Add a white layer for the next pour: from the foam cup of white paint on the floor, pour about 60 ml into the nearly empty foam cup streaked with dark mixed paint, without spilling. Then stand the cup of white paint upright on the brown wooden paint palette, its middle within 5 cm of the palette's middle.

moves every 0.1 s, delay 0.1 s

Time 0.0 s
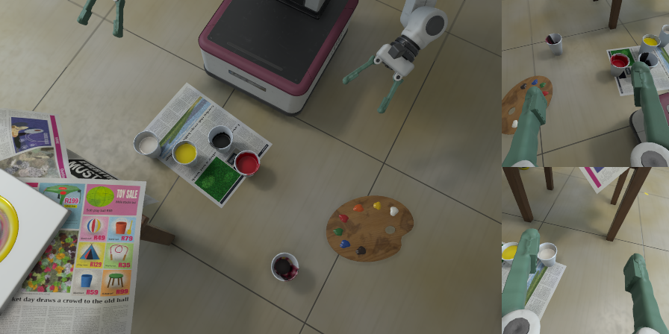C575 R398711403466543416410511543100e456667489 L568714354439550439423481561100e605650436

hold
R500498498501499500500 L499498498499501500500
R501494494502497500500 L498495494498502500500
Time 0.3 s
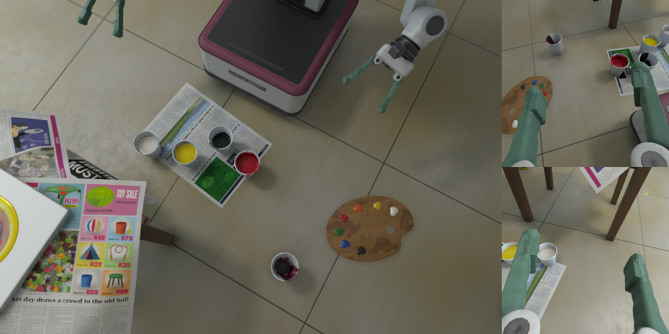C575 R398711403466543416410511543100e456667489 L568714354439550439423481561100e605650436

R502487488504494501500 L495489487496505499500
R502481482506491502500 L492482480494508498500
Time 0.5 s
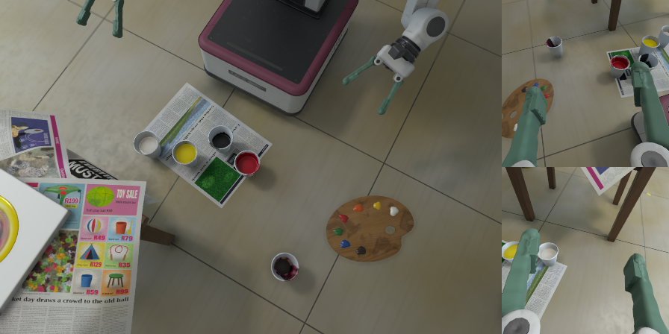C575 R398710402467544416409510541100e454667490 L568713353438550439424482562100e606650435

R503477477508488502500 L489476475492510498500
R504475474510486501500 L487472473490511498500
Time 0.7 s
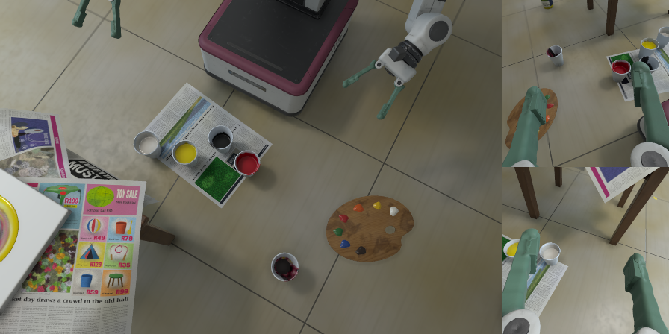C575 R399705397474548416406506533100e448664491 L565707347434547441429487569100e608650431

R504476474511486501500 L485470474489511499500
R504477475511486502500 L484470476490511499500
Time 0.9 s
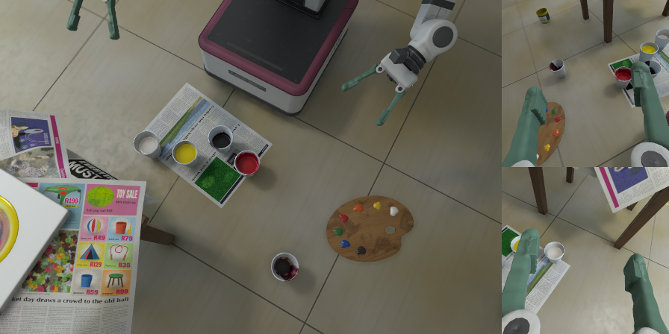C575 R400699391482554418403503524100e438660490 L562701341430544444435494576100e612649425

R504478476510485502500 L485472480491511498500
R504480477510485502500 L486474484491509498500
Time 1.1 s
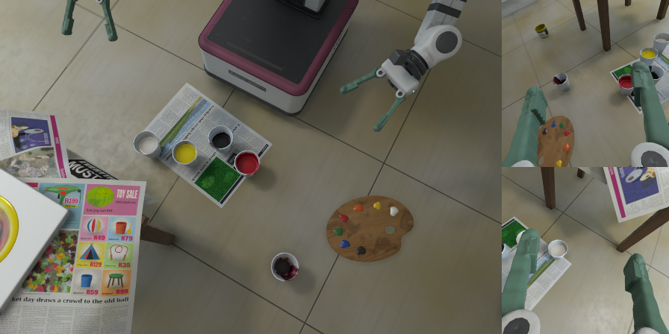C575 R401695386489561421401499513100e429657486 L559694336425540447442501582100e615648419

R505482477510486502500 L489480488493507499500
R505484477511486502500 L493488493496504499500
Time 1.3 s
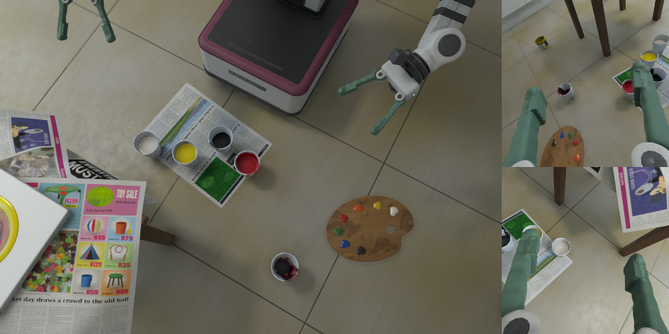C575 R401690380496567425400497502100e423656480 L556689333423538450448507585100e617647414

R505486478511486502500 L496494497498502500500
R505487480510486502500
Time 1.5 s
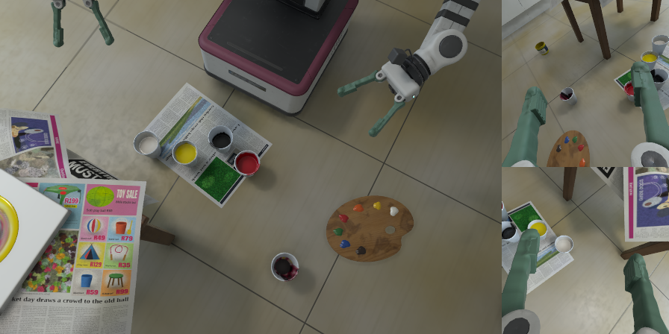C575 R402687375503573431400496491100e418655472 L554687332422538451450509586100e618646411

R505489481510486502500
R505491481511486502500 L500500500
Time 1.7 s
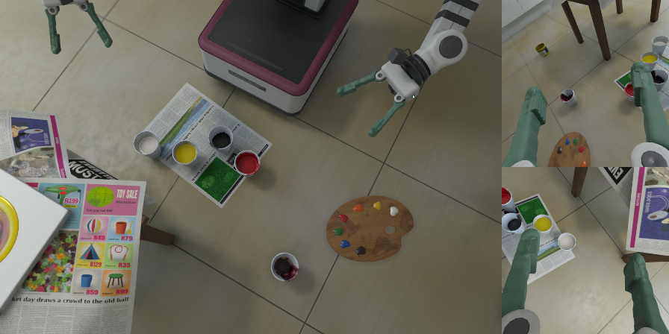C575 R403684371509578438402495480100e415655463 L554687331421537451451509586100e618646411

R505493481511486502500
R505494482510486502500
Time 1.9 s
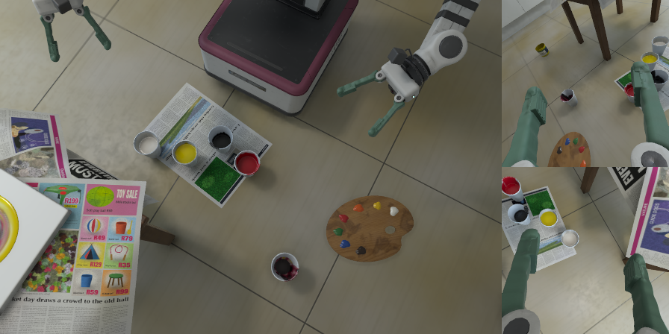C575 R404683367514583446405496469100e413654454 L554687331421537451450509586100e618646411

R505496485509487502500
R505498488508489502500
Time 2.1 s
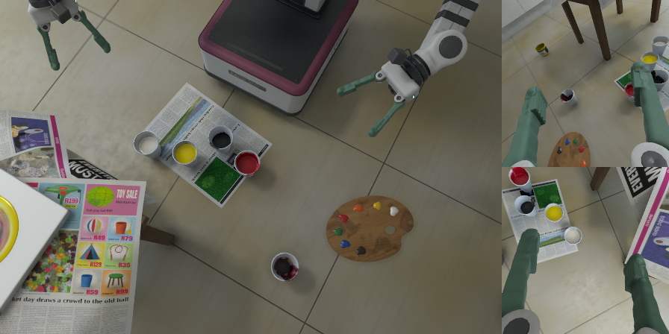C575 R405682364517586452408497462100e413653444 L554687331421537451450509586100e618646411

R504499491506492501500
R502499494504494501500
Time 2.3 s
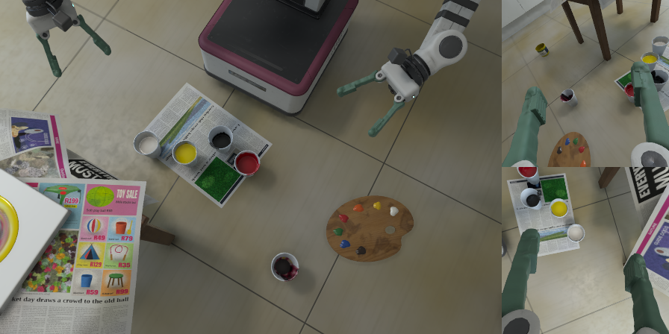C575 R407681360521589460412499452100e413651437 L554687331421537451450509586100e618646411

R501500497
R500500499501499500500
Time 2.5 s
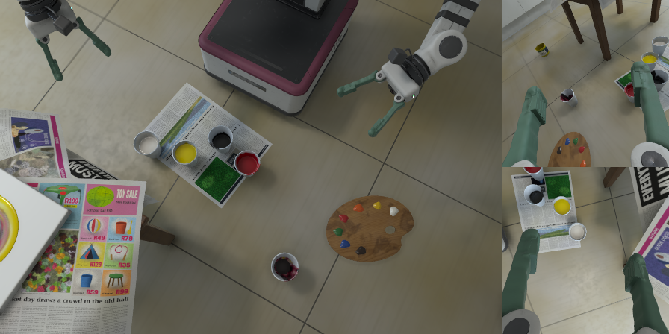C575 R407681359522590463414499448100e413650433 L554687331421537451450509586100e618646411

hold
hold
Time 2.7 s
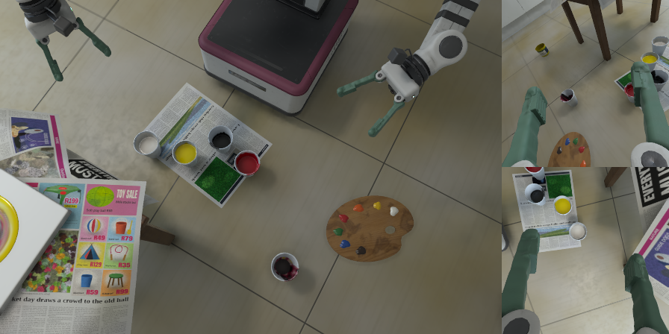C575 R407681359522591464415500448100e413650433 L554687331421537451450509586100e618646411

hold
R500501500 L500501500
R500503500e500504500 L500503500e500503500
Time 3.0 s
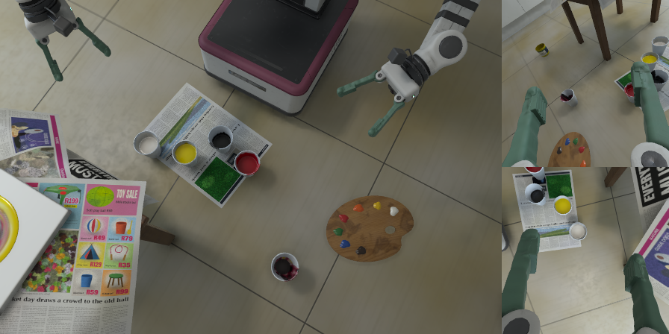C575 R407681359522591464414500448100e413650432 L554687331421537451450509586100e618646411

R500507500e500508500 L500507500e501507500
R500510500e500511500 L500510500e501510500
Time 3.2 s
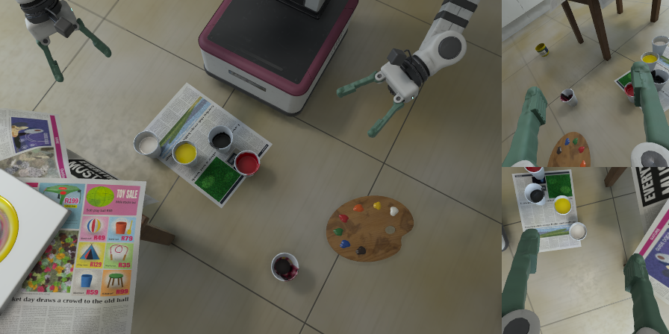C575 R407682359522591464414500448100e413651432 L554688331421537451450509586100e618647411

R500513500e500513500 L500513500e500513500
R500516500e500517500 L500516500e500516500
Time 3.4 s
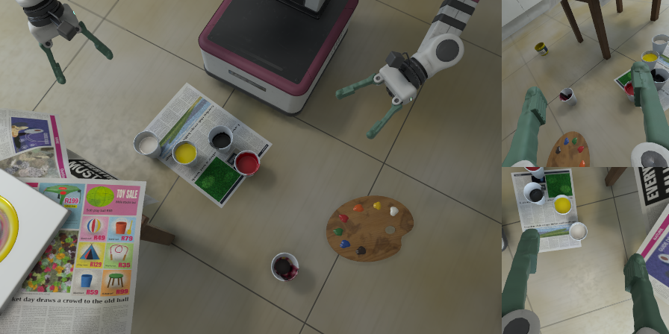C575 R407685359522591464414500448100e413653432 L554690331421537451450509586100e618649411

R500520500e500520500 L500519500e500519500
R500522500e501521500 L500522500e499522500
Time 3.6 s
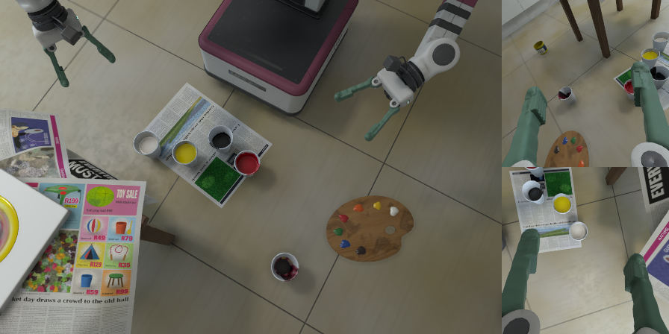C575 R407688359522591464414500448100e413657433 L554693331421537451450509586100e618653411

R500525500e501522501 L500525500e497524500
R500525500e501522501 L500525500e497524500
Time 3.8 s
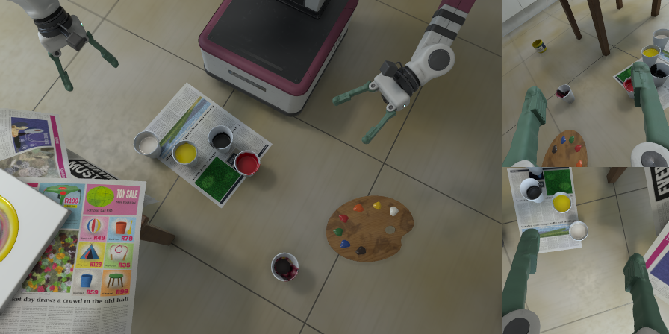C575 R407694359522591464414500448100e413661433 L554700331421537451450509586100e618658411

R500521500e500521500 L500522500e500521500
R500520500e500521500 L500521500e501520500
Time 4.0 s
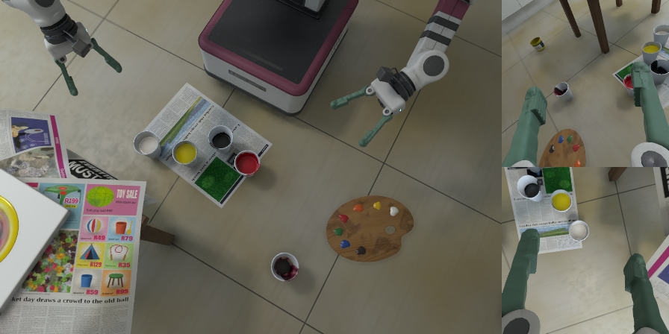C575 R407700359522591464414500448100e414666433 L554705331421537451450509586100e617663411

R500520500e500521500 L501520500e501520500
R500520500e500520500 L501520500e501520500
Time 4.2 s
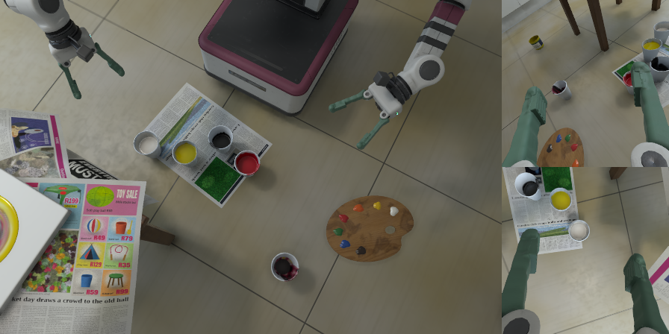C575 R407704359522591464414500448100e413671433 L554710331421537451450509586100e617668411

R500520500e500520500 L500520500e500520500
R500521500e500520500 L500521500e499521500
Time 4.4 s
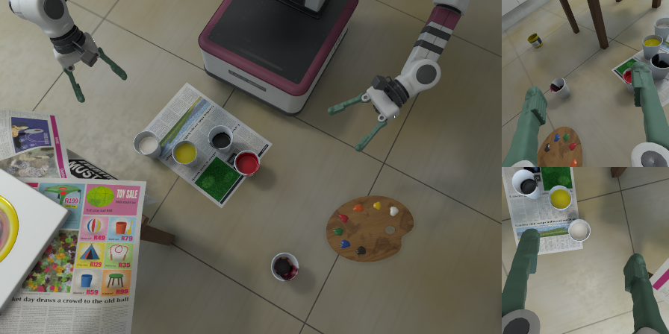C575 R407709359522591464414500448100e413676433 L554714331421537451450509586100e617673411

R500520500e500520500 L500520500e500520500
R500518500e500520500 L500518500e501519499
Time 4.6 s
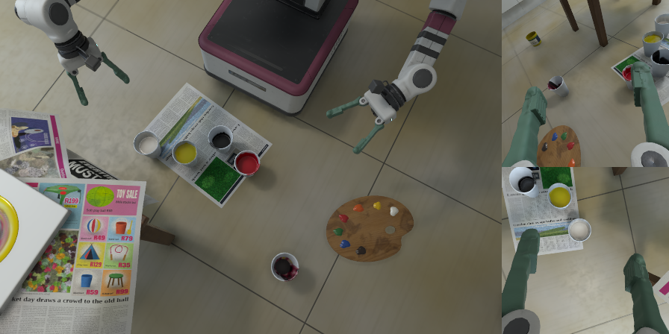C575 R407714359522591464414500448100e414680433 L554719331421537451450509586100e617677411

R500519500e500520500 L500520500e501520500
R500520500e500521500 L500520500e500520500
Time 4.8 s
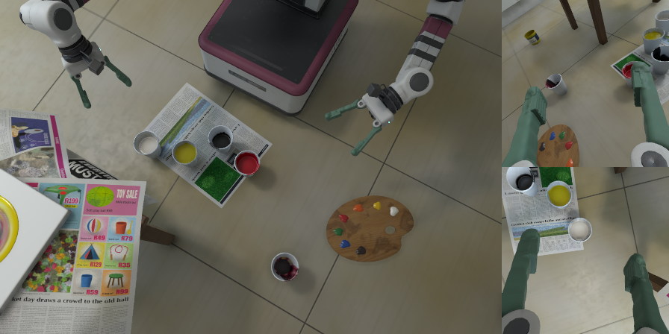C575 R407718359522591464414500448100e413685433 L554723331421537451450509586100e617682411

R500521500e500521500 L500521500e500521500
R500520500e500521500 L500520500e500520500
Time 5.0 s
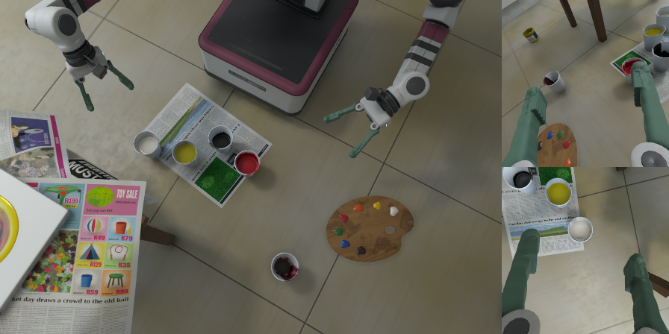C575 R407722359522591464414500448100e413689433 L554728331421537451450509586100e617686411

R500520500e500520500 L500519500e501520500
R500521500e500521500 L500521500e500520500
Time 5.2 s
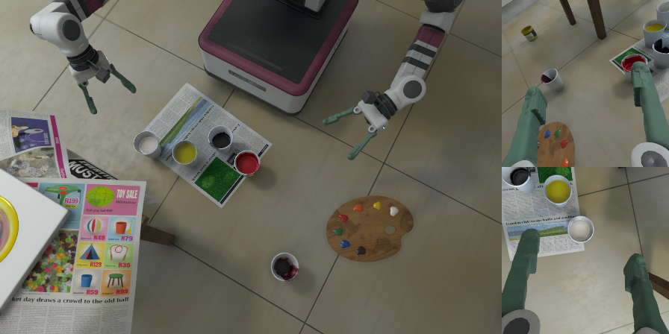C575 R407727359522591464414500448100e413694433 L554732331421537451450509586100e617691411

R500520500e500521500 L500521500e500521500
R500521500e500521500 L500521500e500521500
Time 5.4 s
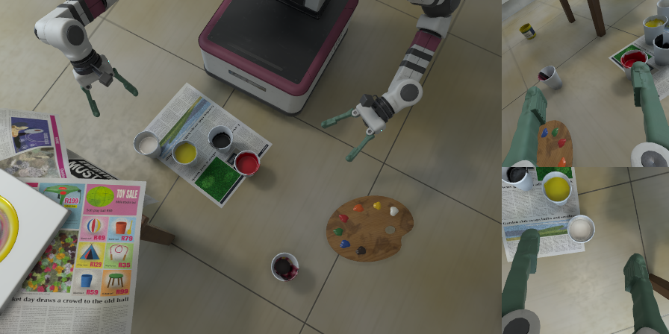C575 R407732359522591464414500448100e413698433 L554737331421537451450509586100e617695411

R500522500e500521500 L500522500e499521500
R500521500e500521500 L500521500e500520500
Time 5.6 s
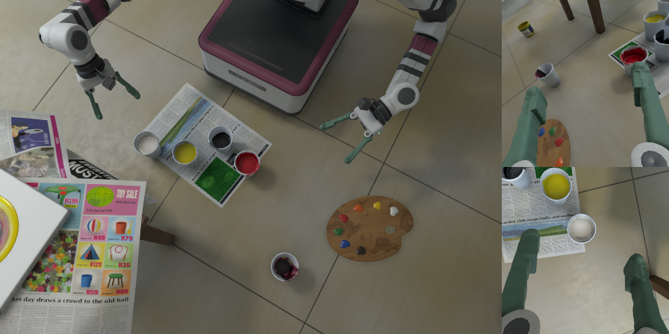C575 R407736359522591464414500448100e413703433 L554742331421537451450509586100e617700411

R500520500e500521500 L500520500e500520500
R500519500e500520500 L500519500e501519500
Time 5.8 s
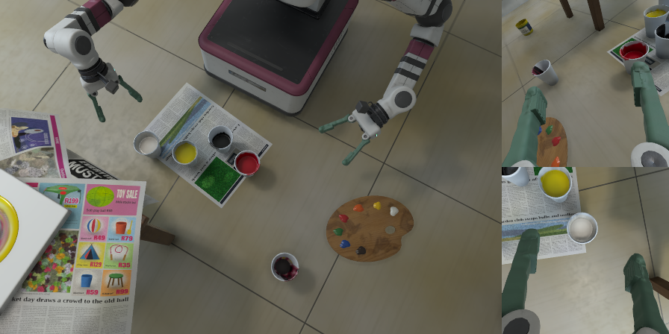C575 R407741359522591464414500448100e414708433 L554747331421537451450509586100e617705411

R500520500e500520500 L500520500e500520500
R500520500e500520500 L500521500e500520500
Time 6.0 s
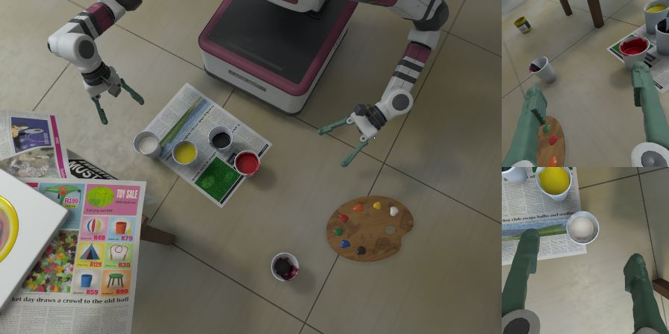C575 R407746359522591464414500448100e413712433 L554751331421537451450509586100e617709411

R500520500e500520500 L500520500e500520500
R500520500e500520500 L500519500e500519500
